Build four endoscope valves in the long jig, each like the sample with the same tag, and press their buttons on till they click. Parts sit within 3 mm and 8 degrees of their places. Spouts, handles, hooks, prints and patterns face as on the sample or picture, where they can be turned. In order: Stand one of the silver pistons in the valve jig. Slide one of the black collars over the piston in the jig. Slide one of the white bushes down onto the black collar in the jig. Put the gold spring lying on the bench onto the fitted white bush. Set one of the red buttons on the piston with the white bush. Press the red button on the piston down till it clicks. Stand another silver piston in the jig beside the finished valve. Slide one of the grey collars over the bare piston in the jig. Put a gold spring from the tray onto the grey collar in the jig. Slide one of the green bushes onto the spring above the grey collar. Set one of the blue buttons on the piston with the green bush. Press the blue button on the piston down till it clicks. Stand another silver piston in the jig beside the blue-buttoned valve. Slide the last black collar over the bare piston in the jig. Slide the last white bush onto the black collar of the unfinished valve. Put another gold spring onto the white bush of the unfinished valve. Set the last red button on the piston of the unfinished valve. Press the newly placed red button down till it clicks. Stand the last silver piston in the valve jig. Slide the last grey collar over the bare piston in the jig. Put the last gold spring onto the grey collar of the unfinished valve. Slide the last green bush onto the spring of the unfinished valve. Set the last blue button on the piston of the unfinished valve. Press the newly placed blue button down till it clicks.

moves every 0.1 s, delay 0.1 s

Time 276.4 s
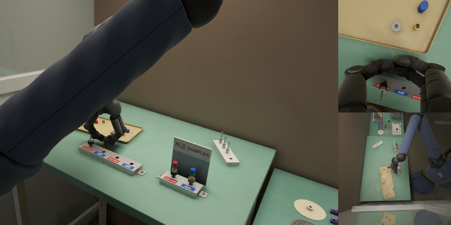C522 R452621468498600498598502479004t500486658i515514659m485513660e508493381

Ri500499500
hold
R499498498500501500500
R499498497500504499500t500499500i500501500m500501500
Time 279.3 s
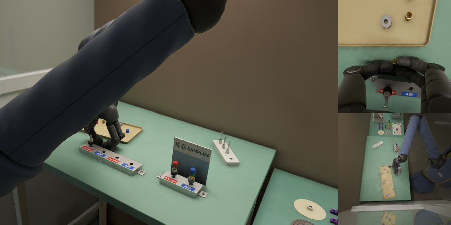C522 R452626466500600500591500459006t500485658i515514660m485514660e510496382

Rt500502501i500499500m500498500
Rt500501500m500499500
hold
Ri500498500m500499500
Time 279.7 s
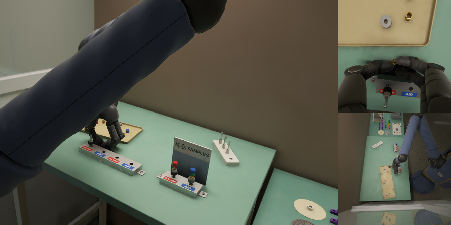C522 R452626466500600500591500459005t500486658i515513660m485513660e510496382

hold
hold
R499491499t500501500
R499481499500502500500
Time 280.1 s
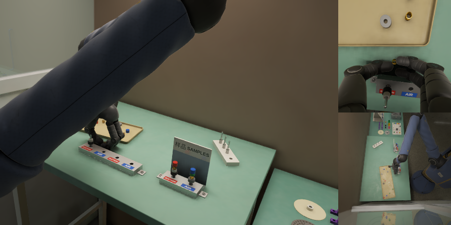C522 R452624466500600500591500459004t500485658i515512660m485512660e510496381

R496471497500512500500
R493466494500524500500
R490467492500535500500i500498499
R489471491500542500500
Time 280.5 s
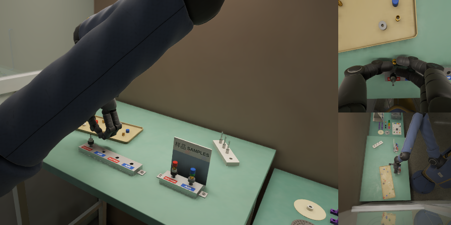C522 R449611464500600500572500430004t500486658i515512660m485512660e508491375

R488481492500544501500
R488491492500543501500m500499500e503502499
R489496491499543500500
R488497491499543500500
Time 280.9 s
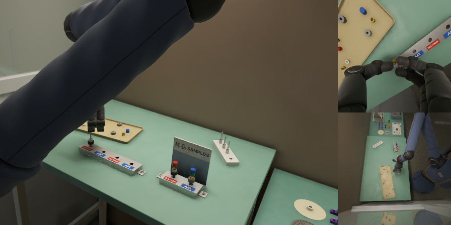C522 R444606461500600500513500401003t500486658i515512660m485512660e508491374

R488497491500540501500
R490498492500537501500
R492499494500529500500
R494502496500520500500
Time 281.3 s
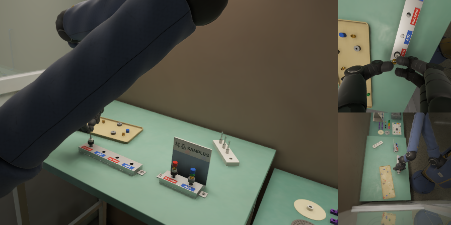C522 R440606458500600500459500409003t500486658i515512660m485511660e509492374

R496501497500511500500
hold
hold
R502501497500500501500
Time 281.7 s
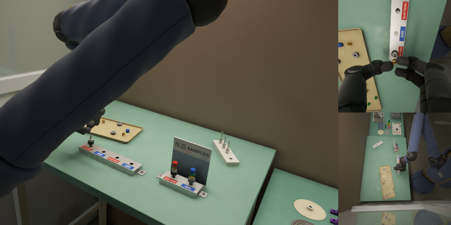C522 R440606457500600500450500413003t500486658i515512660m485511660e509493375

R504503496
R503503496500500500500
R501503497
R500502498
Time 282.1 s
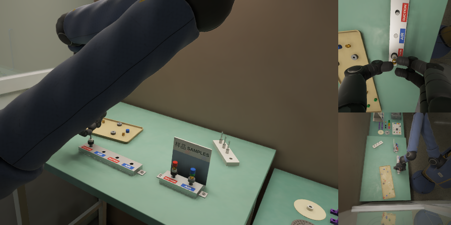C522 R441608456500600500450500413003t500486658i515512660m485511660e512495374

R500501499
R499501499
R499501499
R498501500
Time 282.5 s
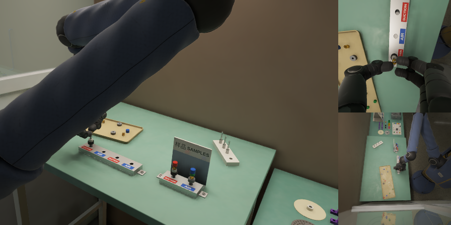C522 R441609456500600500450500413003t500486658i515512660m485511660e512495375

R498501500
R499501499
R500501498
hold
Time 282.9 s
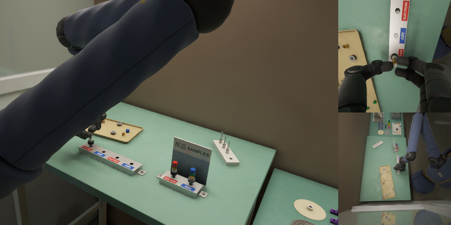C522 R441611456500600500450500413003t500486658i515512660m485511660e512496375

R499499499
hold
R499499499
hold
R499503498
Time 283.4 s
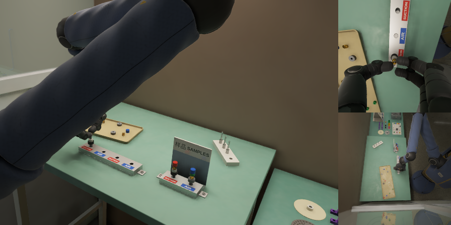C522 R441611456500600500450500413003t500486658i515512660m485511660e512496376

R499506498
R499506499
R499503499
R499500499
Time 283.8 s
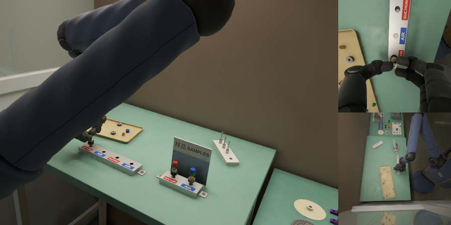C522 R441614456500600500450500413003t500486658i515512660m485511660e513497377

R499499499
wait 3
Ri500499500
Rt500499500i500501500m500501500
R499496499t500497500i500502500m500503500
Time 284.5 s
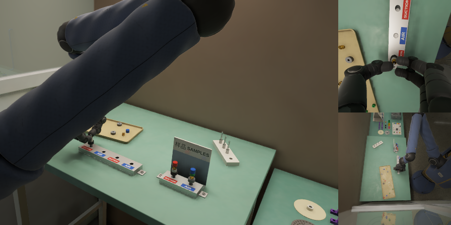C522 R441614456500600500450500413003t500486658i515512660m485511660e513497377

R499488499t500496500i500504500m500504500
R499480502t500495500i500505500m500505500
R497480517t500494500i500507500m500507500
R494485534
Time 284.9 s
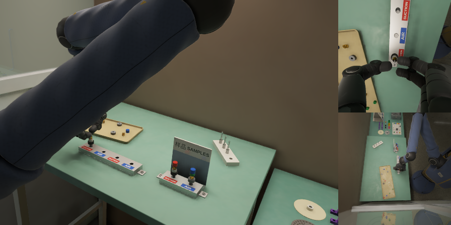C522 R441608458500600500450500413012t500481658i515516660m485516660e510494377

R492496546
R492504551500501500500
R493508552
R492509551
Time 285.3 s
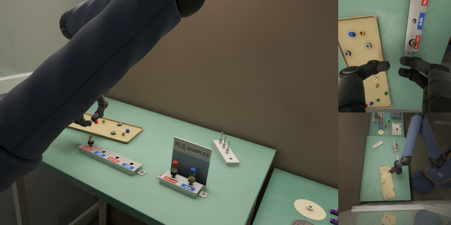C522 R437608479500600498450499414020t500478658i515521660m485520660e498489394

R492511550
R492512549
R493513545e490519541
R494514539502501500500e496523537
